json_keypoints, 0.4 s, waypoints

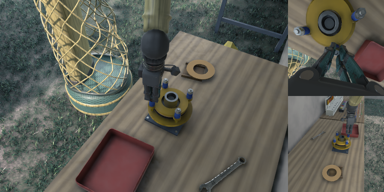R 556 -740 154, -1 0 -100, -12 -99 0, 13. Camera 627 -1288 815, -12 63 -77, 98 18 0
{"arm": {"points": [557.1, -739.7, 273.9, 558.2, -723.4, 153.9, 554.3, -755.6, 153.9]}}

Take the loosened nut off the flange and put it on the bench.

{"arm": {"points": [556.7, -740.3, 274.0, 548.9, -732.4, 154.1, 563.6, -746.0, 153.9]}}
